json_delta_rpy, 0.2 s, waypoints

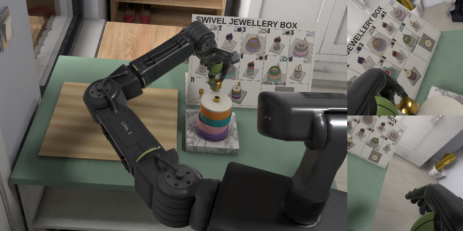R 382 -142 321, 0 0 -100, 100 0 0, 96, tips 15 -12 123, 21 106 124, 4 106 125, -13 107 122, -28 104 102. L 573 253 177, 0 0 -100, -93 36 0, 13, tips 16 -29 124, 15 -70 126, 7 -43 65, -10 -41 58, -22 -40 53. Base. Camera -504 105 951, 74 19 -65, 30 -95 7

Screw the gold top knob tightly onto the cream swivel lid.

{"right": {"position": {"x": -0.1, "y": 0.0, "z": -0.3}, "rotation": {"roll": 0.0, "pitch": -0.1, "yaw": 0.0}}, "left": {"position": {"x": 0.3, "y": -0.4, "z": 0.1}, "rotation": {"roll": -0.4, "pitch": 0.3, "yaw": 24.8}, "grip": 0.12, "thumb": {"thumb_x": 0.0, "thumb_y": -0.5, "thumb_z": -0.1}, "index": {"index_x": 0.0, "index_y": 3.1, "index_z": -1.0}, "middle": {"middle_x": 0.0, "middle_y": -0.5, "middle_z": -0.6}, "ring": {"ring_x": -0.2, "ring_y": 0.0, "ring_z": -0.8}, "little": {"little_x": 0.7, "little_y": -0.7, "little_z": -0.5}}, "base": {"forward": -0.1, "left": 0.0, "turn_left": 0.0}}
